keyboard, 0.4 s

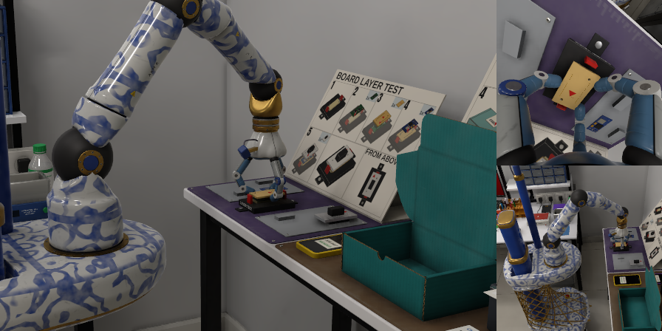R 44 535 1783, 1 100 -4, -46 4 89, 50, tips 0 -37 137, 27 17 133, -26 16 132. Camera 558, 0 25 97, 100 -1 0

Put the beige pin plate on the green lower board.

> f3 x2
